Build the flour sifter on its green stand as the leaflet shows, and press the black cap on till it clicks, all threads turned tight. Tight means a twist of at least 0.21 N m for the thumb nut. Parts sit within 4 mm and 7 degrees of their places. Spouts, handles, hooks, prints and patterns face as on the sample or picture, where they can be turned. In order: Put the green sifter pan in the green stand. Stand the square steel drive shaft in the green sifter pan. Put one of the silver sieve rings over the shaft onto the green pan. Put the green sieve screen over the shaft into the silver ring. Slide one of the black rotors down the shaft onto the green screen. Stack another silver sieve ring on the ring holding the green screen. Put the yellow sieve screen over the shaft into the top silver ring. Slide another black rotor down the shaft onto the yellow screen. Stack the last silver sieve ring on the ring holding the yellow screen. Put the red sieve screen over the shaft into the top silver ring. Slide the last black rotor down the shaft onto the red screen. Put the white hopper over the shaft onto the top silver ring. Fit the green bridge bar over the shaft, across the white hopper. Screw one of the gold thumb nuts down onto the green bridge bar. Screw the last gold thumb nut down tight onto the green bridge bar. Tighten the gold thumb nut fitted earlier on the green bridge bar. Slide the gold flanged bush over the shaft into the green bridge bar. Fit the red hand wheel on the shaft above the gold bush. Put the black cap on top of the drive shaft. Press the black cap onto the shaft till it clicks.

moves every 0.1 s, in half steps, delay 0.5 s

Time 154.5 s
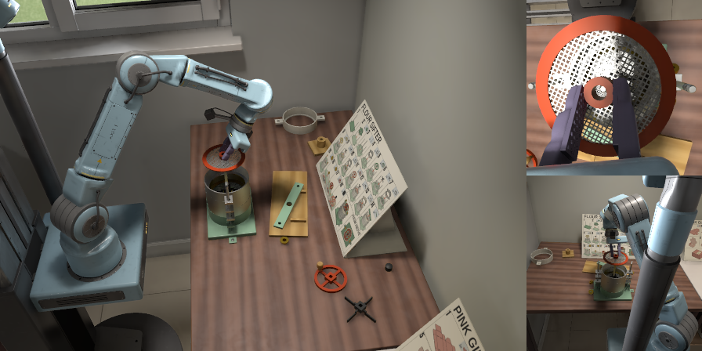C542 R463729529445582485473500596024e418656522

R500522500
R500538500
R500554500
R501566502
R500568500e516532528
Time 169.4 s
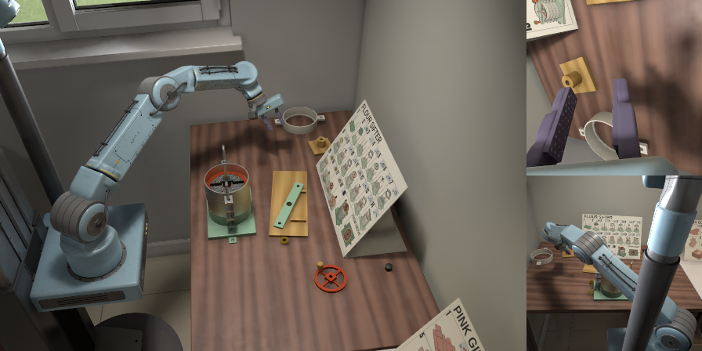C542 R505757597549584479413546481035e422694554

R532536572517448494500
R524536551512464497500
R515534526509480499500
R507532510504490499500
R502516503
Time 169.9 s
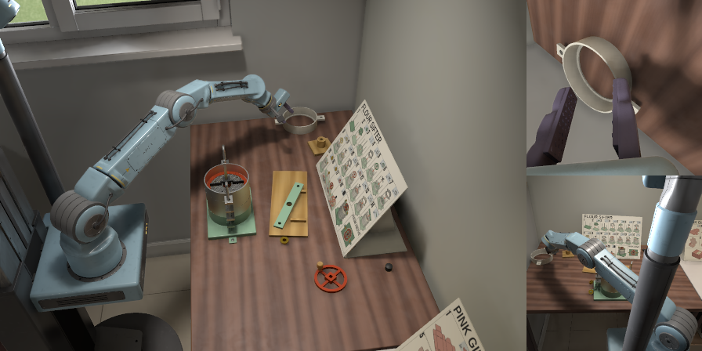C542 R517768623556579527444560443035e435709551

hold
hold
hold
R500514500
R501528502
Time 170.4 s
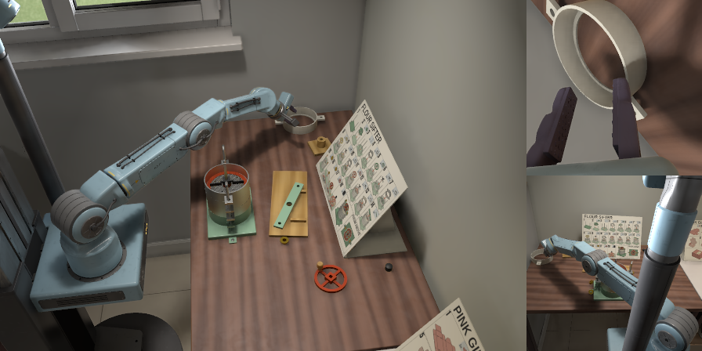C542 R520776631551576541456564437035e441724550

R501538502
R501540502
R502530503
R502522503
R501510502
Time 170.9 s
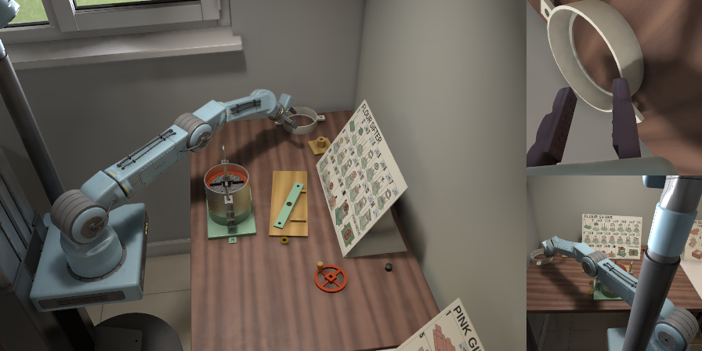C542 R520779631551576541456564437035e441727550

hold
hold
R500500500500500500478
hold
hold
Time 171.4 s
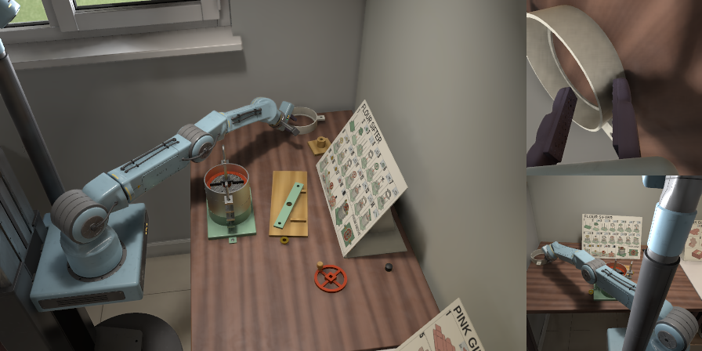C542 R521786632551576541456564437035e441736550

hold
R500502500500500500485
hold
hold
hold
hold
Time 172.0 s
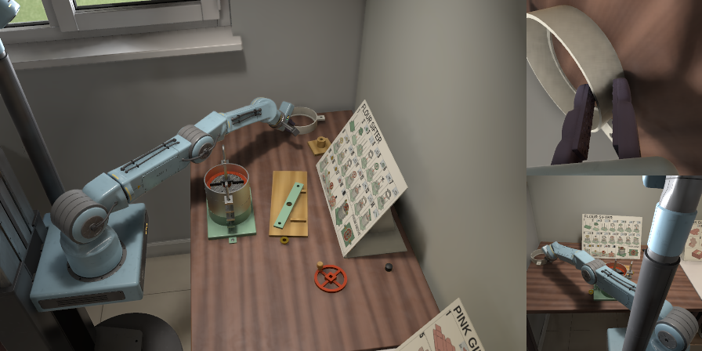C542 R521786632551576541456564437015e441736550

hold
R500488500
R499472498
R493448490500504500500
R488434482498510501500
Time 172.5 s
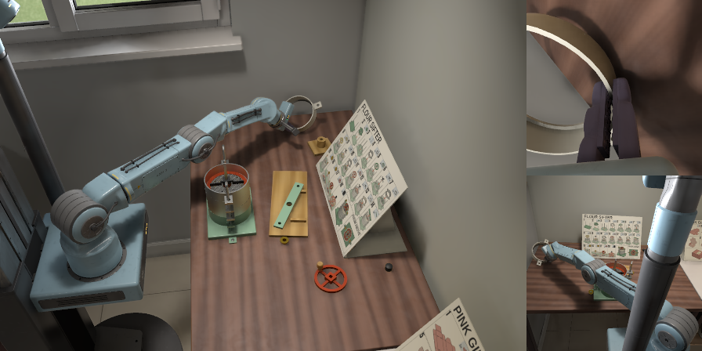C542 R521786632551575542456564437003e441736550

R479436468496516505500
R471448455493520507500
R464452445491524508500
R455444434489530509500
R447434418489536512500
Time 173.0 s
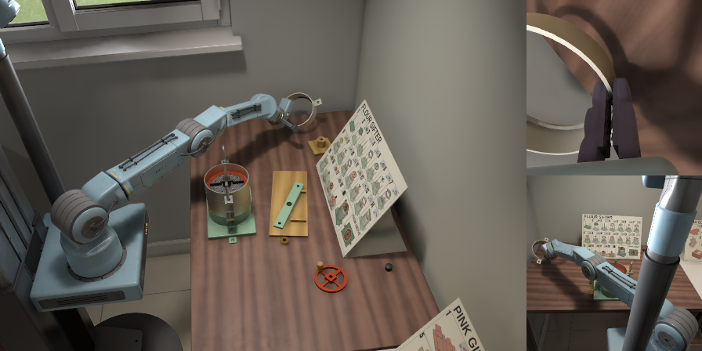C542 R520778630552576540454564438003e440720550

R439424411488540515500
R437424407488542515500
R436426408489542517500e437414477
R437426410492540517500
R436426413492540517500
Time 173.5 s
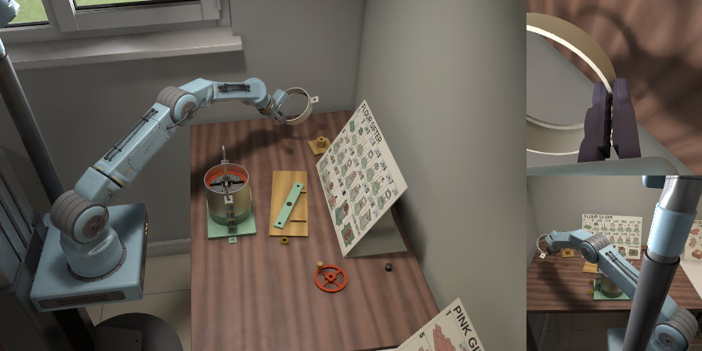C542 R510763615553582522436555446003e428691548

R436424413493542519500
R433426412496542519500
R433428408497542521500
R430438407499544520500
R427448407500546522500
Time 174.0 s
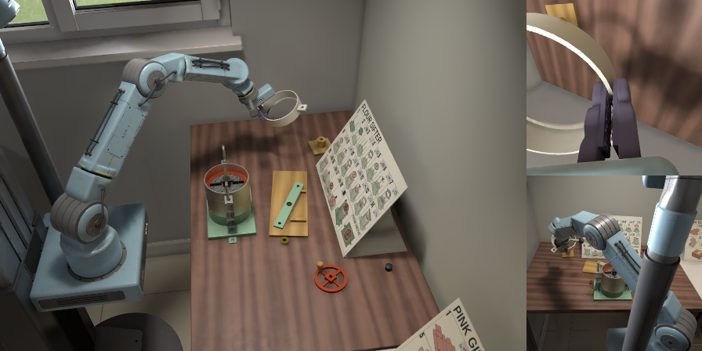C542 R493743590543590496413540472003e413667540

R423460400503548522500
R422474398504548521500
R426486405504546521500
R434496417506542520500
R451512436506532513500
